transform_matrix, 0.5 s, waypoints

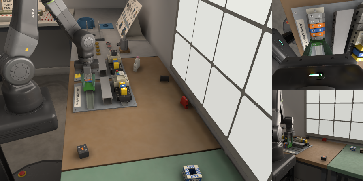R 350 21 915, 0 0 -100, 97 -24 0, 37. Base. Camera 135 -936 1494, 37 76 -54, 90 -43 3
matrix: 0.241 0.971 0.000 0.350 0.971 -0.241 0.001 0.021 0.001 0.000 -1.000 0.915; gripper: 0.037
base: 0.000 0.000 0.000

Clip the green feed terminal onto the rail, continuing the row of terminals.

matrix: 0.231 0.973 0.001 0.351 0.973 -0.231 0.001 0.023 0.001 0.001 -1.000 0.897; gripper: 0.027
base: 0.001 0.001 -0.001
